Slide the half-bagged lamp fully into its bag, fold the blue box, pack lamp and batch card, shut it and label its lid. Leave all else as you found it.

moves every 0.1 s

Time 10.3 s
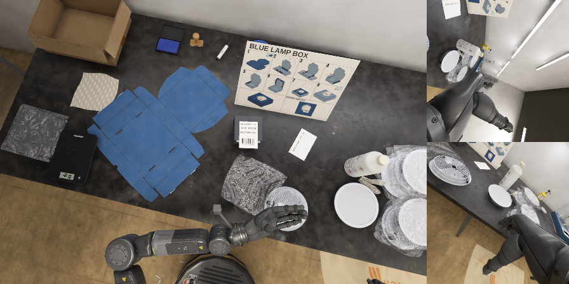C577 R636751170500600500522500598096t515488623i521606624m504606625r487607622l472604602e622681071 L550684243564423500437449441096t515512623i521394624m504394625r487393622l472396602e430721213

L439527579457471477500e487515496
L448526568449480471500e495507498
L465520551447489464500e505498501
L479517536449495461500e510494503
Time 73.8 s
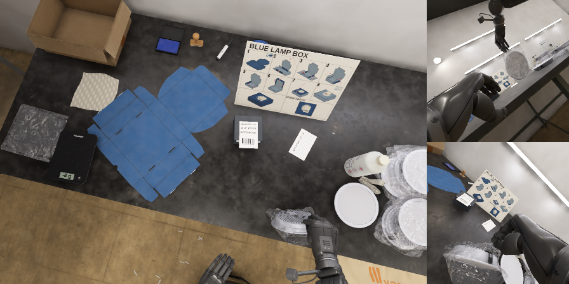C577 R576718236504596527511473596000t512543624i522548625m506552628r488547622l472549609e619714146 L514767195552557563464582456040t515481624i521425625m504425625r488425622l473423609e406764127

hold
hold
hold
hold
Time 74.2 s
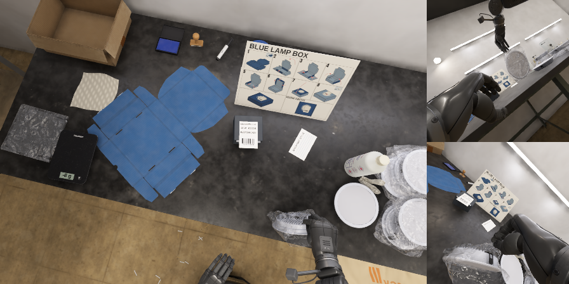C577 R576718236504596527511473596000t512543624i522548625m506552628r488547622l472549609e619714146 L514767195552557563464582456040t515481624i521425625m504425625r488425622l473423609e406763127

hold
hold
hold
hold
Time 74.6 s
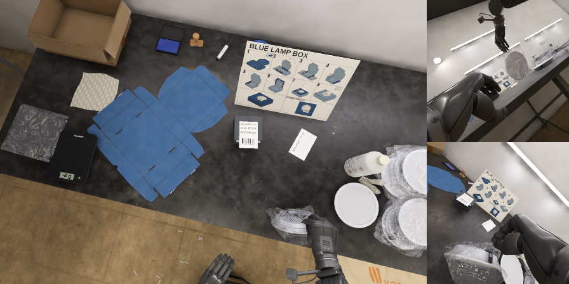C577 R576718236504596527511473596000t512543624i522548625m506552628r488547622l472549609e619714146 L514767195552557563464582456040t515481624i521425625m504425625r488425622l473423609e406764127

hold
hold
hold
hold
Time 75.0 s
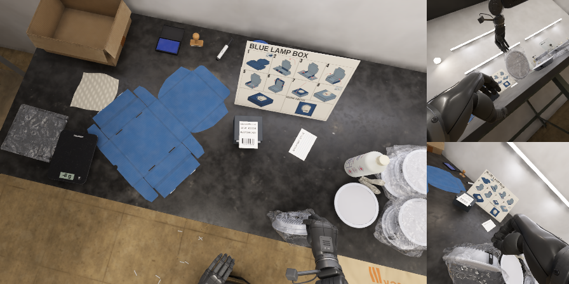C577 R576718236504596527511473596000t512543624i522548625m506552628r488547622l472549609e619714146 L514767195552557563464582456040t515481624i521425625m504425625r488425622l473423609e406763127

L515490501501498500500t500503500i500497500m500497500r500498500l500497500
L530482504501496499500
L541477505502495499500m500498500l500498500
L541478505501495500500
